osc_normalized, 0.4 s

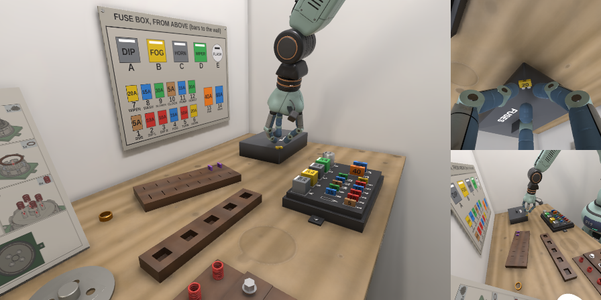R 453 -269 88, 17 -26 -95, 98 -5 19, 22, tips 0 -19 147, 16 10 147, -16 10 147. Base. Camera 278 412 282, 44 -84 -31, -89 -45 -4

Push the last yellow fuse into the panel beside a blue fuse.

[-0.018, 0.019, -0.011, -0.397, 0.099, 0.691, 0.69, 0.000, 0.000, 0.000, 0.000, 0.000, 0.000, 0.000, 0.000, 0.000, 0.000, 0.000, 0.000]
